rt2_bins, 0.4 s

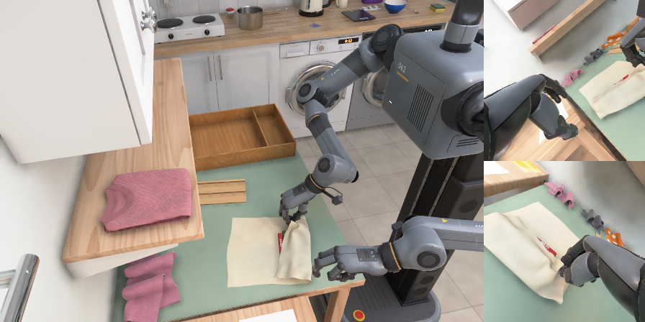R 445 46 860, 0 0 -100, 100 -9 0, 0, tips 17 48 120, 24 58 125, 6 51 122, -14 43 57. L 421 294 942, 40 -10 -91, -89 21 -41, 60, tips 17 -8 123, 27 -84 125, 6 -84 125, -13 -41 67. Base. Camera 681 720 1699, -9 -76 -64, -99 16 -5

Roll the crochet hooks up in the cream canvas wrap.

0 119 130 143 128 128 139 255 128 128 128 128 128 128 128 128 128 128 128 128 128 128 128 128 128 128 97 128 128 128 128 128 128 128 128 128 128 128 128 128 128 128
